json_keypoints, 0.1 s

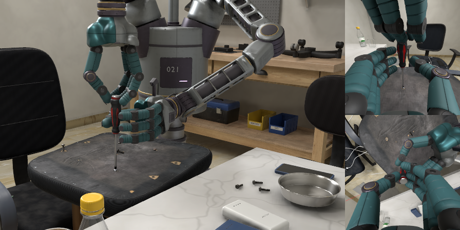R 822 -252 207, 0 0 -100, -27 96 0, 18, tips 0 -21 231, 37 7 232, 0 26 234, -37 21 235. L 827 -239 114, 74 -67 -1, -67 -74 0, 43, tips 0 39 232, 37 -32 234, 0 -32 235, -37 -32 234. Camera 2074 -178 461, -97 8 -25, 8 100 1
{"right": {"points": [821.6, -251.7, 326.8, 827.0, -269.7, 206.8, 816.9, -233.3, 206.8], "thumb": [0.0, -20.5, 230.7], "index": [36.8, 6.5, 232.0], "middle": [0.0, 25.6, 234.4], "ring": [-36.8, 21.1, 234.8]}, "left": {"points": [737.6, -158.7, 115.0, 806.0, -262.2, 113.8, 847.9, -215.5, 114.0], "thumb": [0.0, 39.1, 231.9], "index": [36.8, -31.8, 234.4], "middle": [0.0, -31.9, 234.7], "ring": [-36.8, -31.6, 234.3]}}

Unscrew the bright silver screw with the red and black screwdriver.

{"right": {"points": [825.5, -257.1, 324.7, 833.2, -265.7, 204.7, 818.4, -247.6, 204.7], "thumb": [0.0, -12.5, 227.7], "index": [36.9, 6.7, 232.3], "middle": [0.0, 18.6, 231.4], "ring": [-36.9, 13.6, 232.4]}, "left": {"points": [738.0, -158.7, 114.6, 809.4, -258.8, 113.6, 845.2, -218.9, 113.7], "thumb": [0.0, 33.8, 231.0], "index": [36.9, -30.4, 234.0], "middle": [0.0, -30.4, 234.3], "ring": [-36.9, -30.2, 233.9]}}
